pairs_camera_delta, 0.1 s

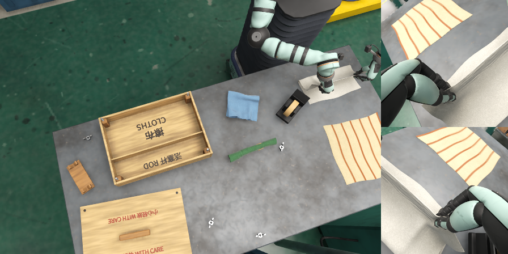R 593 -185 1292, 9 -11 99, 39 92 7, 0, tips 12 36 104, 17 43 106, 2 40 106. L 756 -234 1309, -33 1 94, -18 -98 -5, 0, tips 13 -34 105, 17 -43 106, 3 -39 106. Base. Camera 2091, 1 -31 -95

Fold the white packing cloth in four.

R: position x=+4 y=+17 z=+11 rotation rx=+6.6 ry=-1.9 rz=+0.7 thumb thumb_x=+2 thumb_y=+18 thumb_z=-8 index index_x=-1 index_y=-14 index_z=-7 middle middle_x=+2 middle_y=-7 middle_z=-4 | L: position x=+4 y=+16 z=+12 rotation rx=+6.6 ry=-1.9 rz=+0.7 thumb thumb_x=+2 thumb_y=-20 thumb_z=-7 index index_x=-1 index_y=+15 index_z=-6 middle middle_x=+1 middle_y=+6 middle_z=-3 | base forward=+0 left=+0 turn_left=+0.0
